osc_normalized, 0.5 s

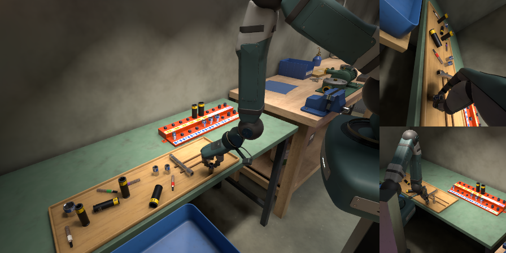R 476 -7 42, 14 -31 -94, 91 41 0, 5, tips 16 32 125, 15 60 127, 7 44 66. Base. Camera 239 556 554, 44 -75 -49, -87 -49 -3

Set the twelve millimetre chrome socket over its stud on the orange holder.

[0.022, -0.012, 0.261, 0.000, 0.000, 0.000, 1.00, 0.000, 0.023, -0.011, 0.004, -0.026, -0.010, 0.001, 0.007, -0.016, 0.000, 0.000, 0.000]
